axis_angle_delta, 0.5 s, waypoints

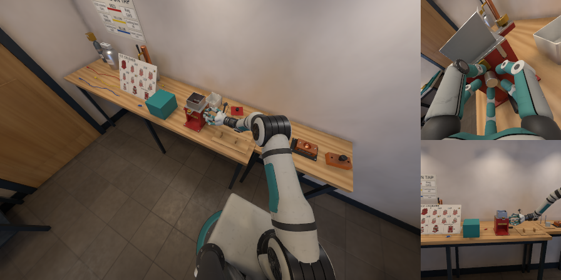R 597 588 126, 10 98 -17, -4 -17 -98, 40, tips 0 -28 146, 27 -8 146, 17 24 146, -16 23 145, -26 -8 145. Base. Camera 4 225 839, 48 27 -83, 50 -87 0

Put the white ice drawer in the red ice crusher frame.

position: 0.1 -1.2 0.0; gripper: 4.3; thumb: 0.0 -0.1 0.0; index: 0.2 -0.1 0.0; middle: 0.0 0.1 0.0; ring: -0.1 0.2 0.1; little: -0.3 -0.1 0.0
base: 0.0 0.0 0.0
